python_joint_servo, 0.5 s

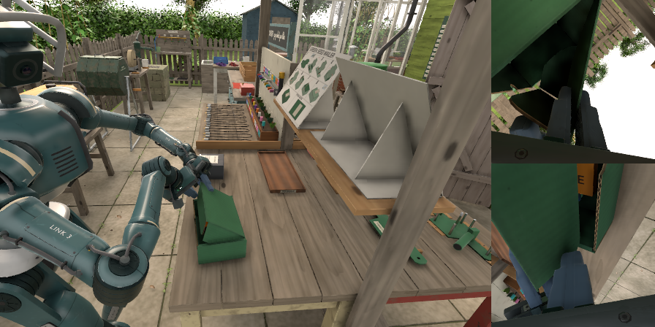R joints 64 31 -76 120 -135 70 -20, 445 15 124, 46 45 -76, -81 -15 -57, 0. L joints 56 46 -75 103 -57 18 -118, 497 17 135, 33 -91 -25, 58 -1 81, 7. Torso joints 424. Base. Camera 433 -725 648, 22 85 -48, 97 -22 5
right.servo_j([1.125, 0.537, -1.327, 2.090, -2.363, 1.225, -0.355])
right.gripper.move(0.000)
left.servo_j([0.971, 0.806, -1.315, 1.794, -1.000, 0.309, -2.052])
left.gripper.move(0.007)
torso.move(0.424)
base.move(0.000, 0.000, 0.000)

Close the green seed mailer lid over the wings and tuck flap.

right.servo_j([1.082, 0.544, -1.365, 2.078, -2.419, 1.184, -0.347])
left.servo_j([0.683, 0.762, -1.083, 1.802, -0.997, 0.304, -2.441])
left.gripper.move(0.000)
torso.move(0.425)
